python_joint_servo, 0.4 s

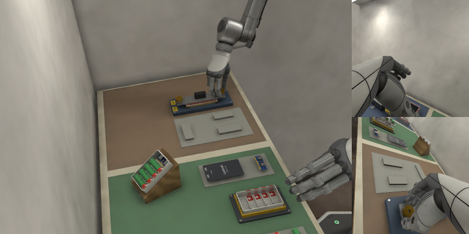R joints -57 73 -9 100 -1 12 50, 189 -598 49, 0 -1 -100, 96 29 0, 35, tips 14 25 134, 26 76 135, 7 76 136, -11 43 71. L joints 18 25 -38 126 -15 -59 90, 610 68 340, 53 -61 -59, -85 -35 -41, 104, tips 9 10 133, 25 -112 135, 7 -113 135, -11 -113 131. Torso joints 915. Base. Camera 1149 425 944, -48 -66 -58, -76 64 -10
right.servo_j([-0.996, 1.267, -0.154, 1.751, -0.021, 0.206, 0.879])
right.gripper.move(0.035)
right.move_thumb(0.014, 0.025, 0.134)
right.move_index(0.026, 0.076, 0.135)
right.move_middle(0.007, 0.076, 0.136)
right.move_ring(-0.011, 0.043, 0.071)
left.servo_j([0.311, 0.436, -0.666, 2.202, -0.262, -1.028, 1.569])
left.gripper.move(0.104)
left.move_thumb(0.009, 0.010, 0.133)
left.move_index(0.025, -0.112, 0.135)
left.move_middle(0.007, -0.113, 0.135)
left.move_ring(-0.011, -0.113, 0.131)
torso.move(0.915)
base.move(0.000, 0.000, 0.000)

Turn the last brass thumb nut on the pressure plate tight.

right.servo_j([-0.623, 1.499, -0.544, 1.436, -0.382, 0.839, 0.618])
right.move_ring(-0.011, 0.044, 0.071)
left.servo_j([0.309, 0.437, -0.665, 2.203, -0.262, -1.026, 1.569])
